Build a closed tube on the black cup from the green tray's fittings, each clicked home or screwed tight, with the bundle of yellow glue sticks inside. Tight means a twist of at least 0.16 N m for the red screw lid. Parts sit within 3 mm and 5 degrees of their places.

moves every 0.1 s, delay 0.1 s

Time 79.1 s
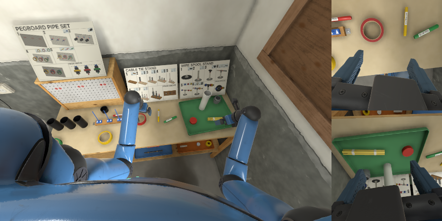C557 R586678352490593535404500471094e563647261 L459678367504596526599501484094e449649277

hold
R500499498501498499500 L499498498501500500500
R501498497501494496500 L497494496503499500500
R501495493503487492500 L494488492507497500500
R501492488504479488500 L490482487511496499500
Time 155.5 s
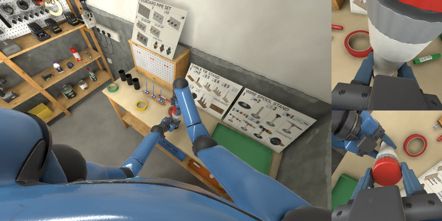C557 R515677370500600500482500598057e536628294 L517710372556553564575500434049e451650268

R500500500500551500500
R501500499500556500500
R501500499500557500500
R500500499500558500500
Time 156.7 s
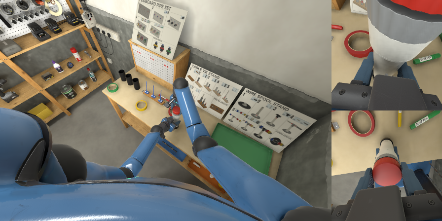C557 R515677371500600500564500424057e537628294 L517710372556553564575500434049e451650268

R500500499499558500500
R500500499499557500500
R499500499499557500500
R499500499499558500500
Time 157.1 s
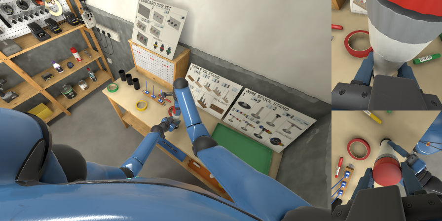C557 R515677371500600500481500402057e536628294 L517710372556553564575500434049e451650268

R499500499500558501500
R500500499500557501500
R500500499499548501514
R499500500499526501500
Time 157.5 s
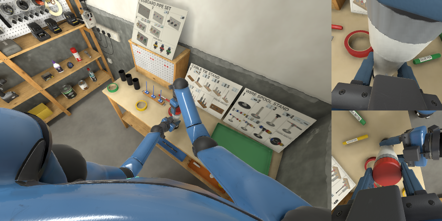C557 R515677370500600500414500448057e536628294 L517710372556553564575500434049e451650268

hold
R499500499
hold
R501500500500500500500
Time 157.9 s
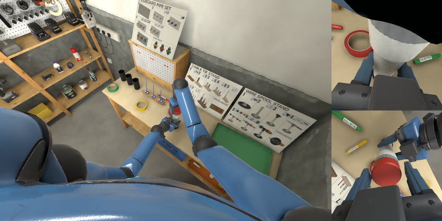C557 R515677370500600500411500454071e537628294 L517710372556553564575500434049e451650268

R501499500500491500500
R500500500500469500500
R500500500500451500500
R500500500500445500500
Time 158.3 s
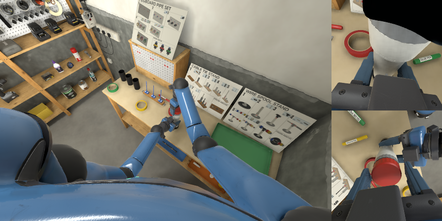C557 R515677370500600500439500421071e536628294 L517710372556553564575500434049e451650268

R500499500500445500500
R500500500500445500500
R500500500500444500500
R500500500500444500500
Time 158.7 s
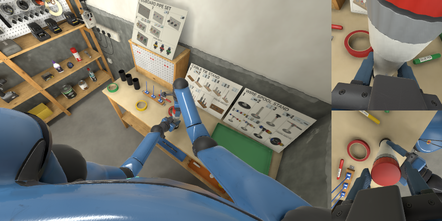C557 R515677370500600500520500402071e536628294 L517710372556553564575500434049e451650268

R500500500500444500500
R500500500500445500500
R500499500500445500500
R500499501500444500500
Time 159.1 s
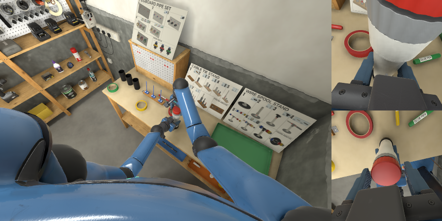C557 R515677370500600500587500451071e537629294 L517710372556553564575500434049e451650268

R500500501500444500500
R500500500500445500500
R500500500500445500500
R500500500500444500500
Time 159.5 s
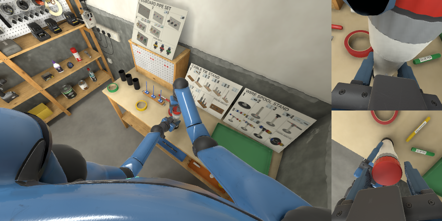C557 R515677370500600500594500535071e537628294 L517710372556553564575500434049e451650268

R500500500500444499500
R500500500500444499500
R500500500500445500500
R500500500500445500500
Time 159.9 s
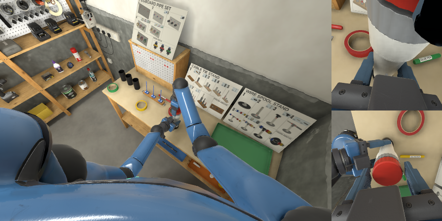C557 R515677370500600500534500594071e536628294 L517710372556553564575500434049e451650268

R500500499500444500500
R500499499500444500500
R500499500500453500460
R500500501500475500460
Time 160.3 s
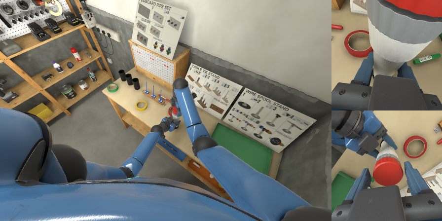C557 R515677370500600500456500590071e536628294 L517710373556553564575500434049e451650268

R500500500500494500460
R500500500500500500500
R500500500500500500460
R500500500500500500490
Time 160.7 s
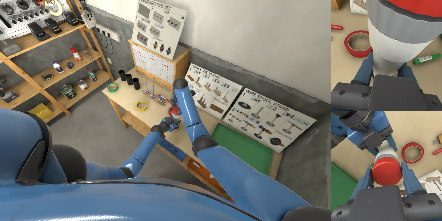C557 R515677370500600500450500587057e536628294 L517710372556553564575500434049e451650268

R500500499500500500490
R500500499500500500490
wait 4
R500500500500522500500
R500500500500544500500
R500500500500551500500
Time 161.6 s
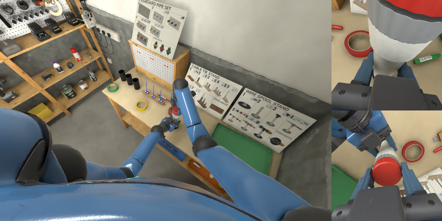C557 R515677370500600500472500596057e536628294 L517710372556553564575500434049e451650268

R500500500500551500500
R500500500500551500500
R501500499500551500500
R501500499500551500500
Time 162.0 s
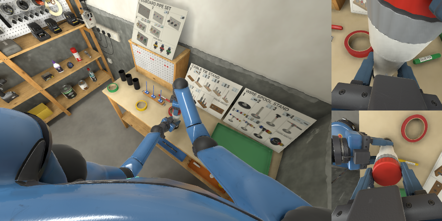C557 R515677370500600500549500587057e536628294 L517710372556552564575500434049e451650268

R500500499499551500500
R500500500499551500500
R500500499499551500500
R500500499500551500500
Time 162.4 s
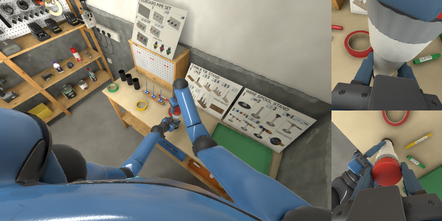C557 R515678371500600500596500526057e536628294 L517710372556552564575500434049e451650267

R500500499500551500500
R500500499499551500500
R500500499499551500500
R500500499500551500500
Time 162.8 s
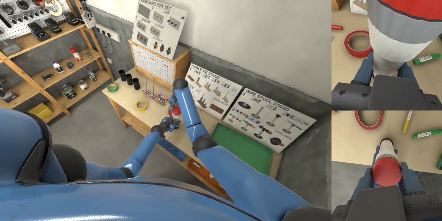C557 R515678371500600500587500450057e536628294 L517710372556552564575500434049e451650268

R500500499500551500500
R500500499499551500500
R500500499499549500500
R500500499500540500500
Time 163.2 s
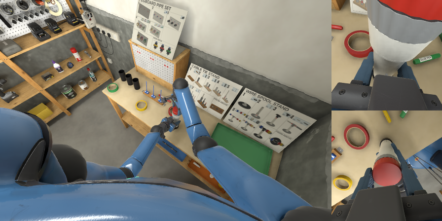C557 R515678371500600500526500403057e537628294 L517710372556553564575500434049e451650268

R499500499500530500500
R499500499499522500500
R499500499499515500500
R500500499500509501500
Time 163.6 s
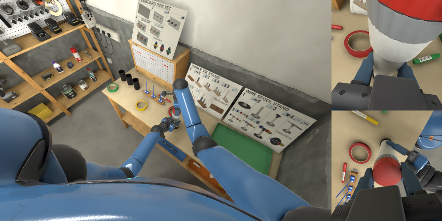C557 R515678370500600500483500401057e536628294 L517710372557552564575500434049e451650268

R500500499500506501500
R499500500499505500500
R499500500499504500500
R499500500500504500500
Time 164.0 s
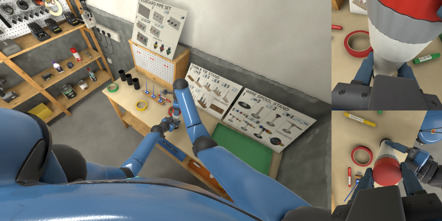C557 R515678370500600500475500403057e536628294 L517710372557553563575500433049e451650268

R499500499500505501500
R500500499500505501500
R500500500500505500500
R499500500499505500500
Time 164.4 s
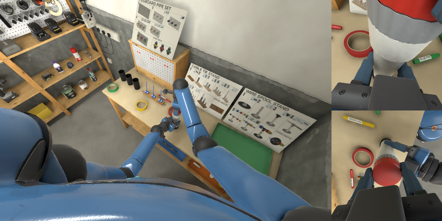C557 R515678370500600501469501405057e537629294 L517710372557553563575500433049e451650268

R499500500499505500500
R500500500500498500500 L500500500500500500500
hold
hold
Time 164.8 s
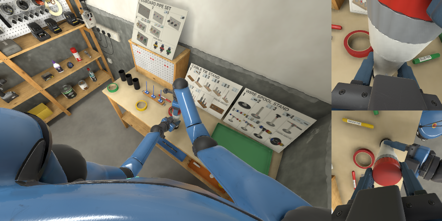C557 R515678371500600500467500406057e537628294 L517710372556553564575500434049e451650268

hold
hold
R500500499500499500523 L500500499500501500528
hold
hold
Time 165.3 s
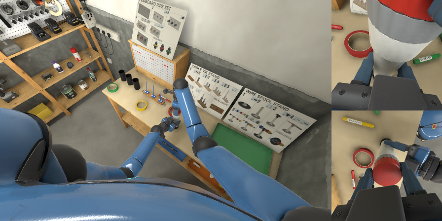C557 R515678370500600501467501406057e537629293 L517710372556553564575500434049e451650268

R500500500
hold
hold
hold
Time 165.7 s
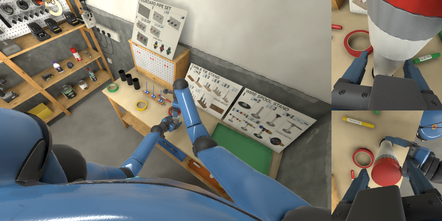C557 R515678370500600500468500405080e537629293 L517710372557553563574500433077e451650267

hold
R500497500501500500500 L499499498
R500493500502500500500 L495498494499500501500
R500487498504500501514 L489496488497500503500
R501480495508500502500 L483493480495500504500
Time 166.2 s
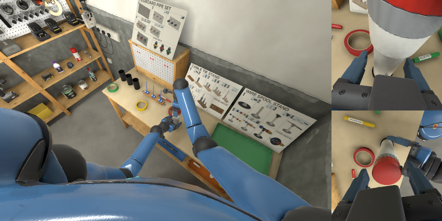C557 R515676370500600503468503405080e537630292 L515709370556554563574500433077e449651264

R506478489513500504500 L478489474494500505517
R514480482517500505500 L475485470493500506500
R525484477519500505500 L473481469493500506500
R535488476521500506500 L473478468494500506500
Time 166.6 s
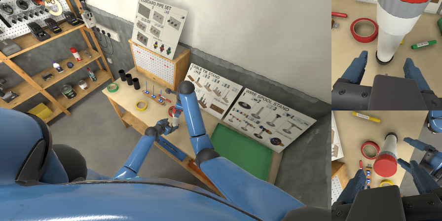C557 R520667365494597524467521408094e543641275 L505704358551565557574500433077e444650251

R541491478521500506500 L477481473495500505500
R543492480520500505500 L484487482496500503500
R536493483517501504500 L491493491498500502500
R524495489512501503500 L497497497499500501500
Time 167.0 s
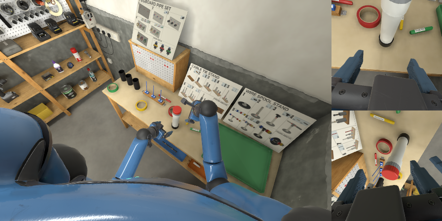C557 R537662355486584553464545418094e551650251 L495696349547571552574500433094e441649243

R513498495506500502500
R505500498
hold
hold
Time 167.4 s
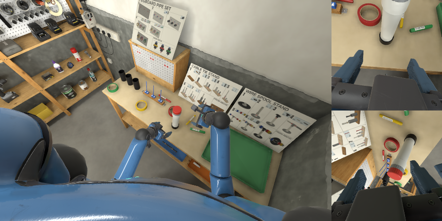C557 R542661353484579559463551422094e552650246 L495696348547572552575500433094e441649242

hold
hold
hold
hold
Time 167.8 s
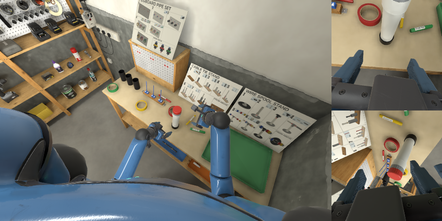C557 R542661353484579559463551422094e552650246 L495696348547572552574500433094e441649243

hold
hold
hold
hold
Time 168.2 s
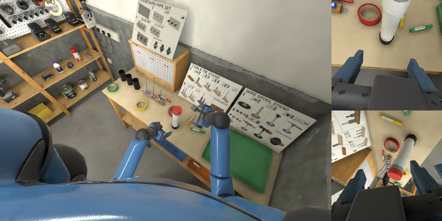C557 R542661353484579559463551422094e552650246 L495696348547572552574500433094e441649242

hold
hold
hold
hold
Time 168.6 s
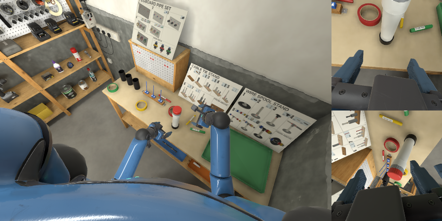C557 R542661353484579559463551422094e552650246 L495696348547572552574500433094e441649243

done
